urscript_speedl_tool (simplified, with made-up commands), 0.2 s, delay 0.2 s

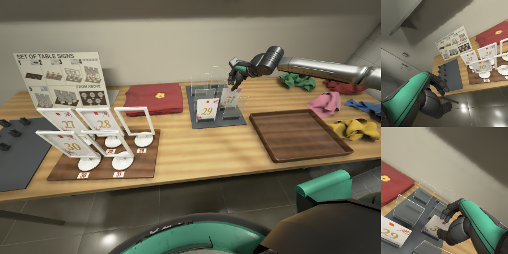R 197 354 554, -12 98 17, -8 -18 98, 22, tips 15 28 125, 23 65 125, 6 66 125, -10 40 66, -21 39 60. L -518 108 6, 1 100 -2, 48 -2 -88, 22, tips 15 -28 124, 24 -65 125, 6 -65 125, -10 -40 66, -21 -39 60. Base. Head -17 48. Camera 560, 1 76 65, 100 -1 0

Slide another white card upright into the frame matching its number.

right: speedl(in_tool([-0.043, 0.049, 0.023, -0.03, 0.08, -0.01]), a=5)
right: rq_move(196)
right: set_thumb([0.000, 0.000, 0.000])
right: set_index([0.000, 0.000, 0.000])
right: set_middle([0.000, 0.000, 0.000])
right: set_ring([0.000, 0.000, 0.000])
right: set_little([0.000, 0.000, 0.000])
left: speedl(in_tool([0.000, 0.000, 0.000, 0.00, 0.00, 0.00]), a=5)
left: rq_move(196)
left: set_thumb([0.000, 0.000, 0.000])
left: set_index([0.000, 0.000, 0.000])
left: set_middle([0.000, 0.000, 0.000])
left: set_ring([0.000, 0.000, 0.000])
left: set_little([0.000, 0.000, 0.000])
set_base([0.000, 0.000, 0.00])
set_head([0.00, 0.00])
